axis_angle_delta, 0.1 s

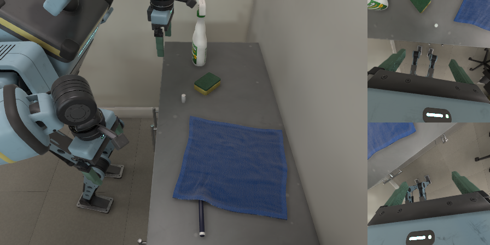R 382 -412 190, 9 9 -99, -18 -98 -10, 110. L 431 23 238, 0 0 -100, 0 -100 0, 110. Camera 614 -766 753, -10 66 -75, 99 15 1

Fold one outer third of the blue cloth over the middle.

right position: 0.8 -2.1 -1.4; rotation: 0.57 -0.18 -0.80 3.7
left position: 0.0 0.0 0.0; rotation: 0.83 0.55 0.02 0.1
